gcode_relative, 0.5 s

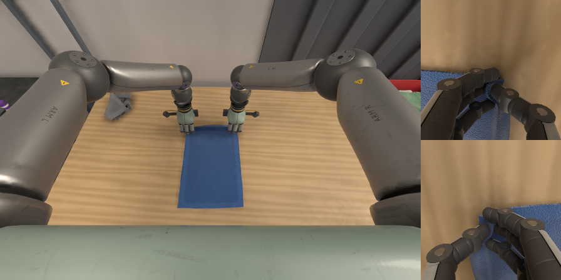R 620 -111 823, 1 1 -100, -100 1 -1, 2, tips 0 -10 144, 23 -1 144, 0 10 148, -23 -2 145. L 619 105 822, 0 -1 -100, 100 -1 0, 2, tips 0 8 143, 23 1 144, 0 -11 147, -23 0 145. Base. Head 0 57. Camera 127 0 1497, 54 0 -84, 0 -100 0

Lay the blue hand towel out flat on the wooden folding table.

T1 G91 G1 X0.3 Y0.1 Z-1.9 A0.0 B0.0 C0.0 S0.0
T2 G91 G1 X0.4 Y0.1 Z-1.7 A0.0 B0.0 C0.0 S0.0
